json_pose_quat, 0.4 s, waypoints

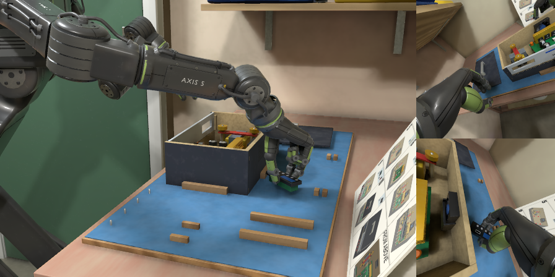R 599 -366 48, 0 1 -100, 90 44 0, 22, tips 15 27 124, 24 64 125, 7 64 125, -10 41 57, -22 41 51. L 421 40 136, 17 -3 -98, -97 17 -18, 18, tips 15 -31 124, 24 -63 126, 6 -63 125, -10 -40 66, -22 -39 59. Base. Camera 384 -1222 390, 7 95 -29, 100 -7 -1
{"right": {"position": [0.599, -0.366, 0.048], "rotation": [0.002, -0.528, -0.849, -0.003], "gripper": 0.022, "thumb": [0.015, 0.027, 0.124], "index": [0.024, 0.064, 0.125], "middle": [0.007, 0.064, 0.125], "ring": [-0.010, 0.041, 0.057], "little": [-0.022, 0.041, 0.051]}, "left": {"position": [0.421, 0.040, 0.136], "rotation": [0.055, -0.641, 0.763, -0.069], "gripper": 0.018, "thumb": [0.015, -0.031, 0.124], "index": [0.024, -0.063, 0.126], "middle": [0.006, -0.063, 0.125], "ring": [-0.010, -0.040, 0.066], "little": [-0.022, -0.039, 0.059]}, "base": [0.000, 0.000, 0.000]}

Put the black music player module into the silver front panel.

{"right": {"position": [0.599, -0.366, 0.055], "rotation": [0.002, -0.528, -0.849, -0.002], "gripper": 0.007, "thumb": [0.017, 0.047, 0.118], "index": [0.022, 0.053, 0.122], "middle": [0.006, 0.055, 0.122], "ring": [-0.010, 0.043, 0.056], "little": [-0.021, 0.041, 0.051]}, "left": {"position": [0.425, 0.039, 0.135], "rotation": [0.057, -0.639, 0.764, -0.069], "thumb": [0.015, -0.030, 0.124], "little": [-0.021, -0.039, 0.059]}}
